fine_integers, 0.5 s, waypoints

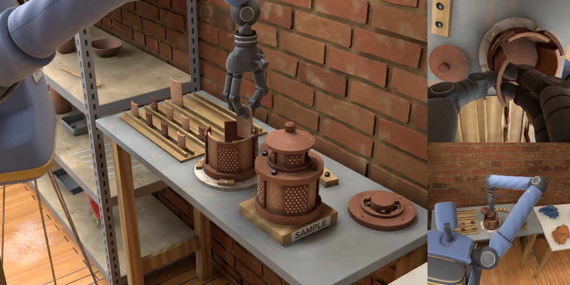R 696 -133 177, -1 -7 -100, -94 -34 3, 4, tips 0 -14 177, 15 12 178, -15 13 178. Base. Camera 332 -1576 826, 16 88 -45, 98 -20 -3
69641,-13326,17659,25218,-17696,418,360,0,-1357,17660,1517,1237,17810,-1517,1268,17787,0,0,0

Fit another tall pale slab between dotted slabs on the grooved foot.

69944,-13126,13498,25240,-17710,452,0,0,-197,17160,1517,316,17417,-1517,397,17419,-1,3,2
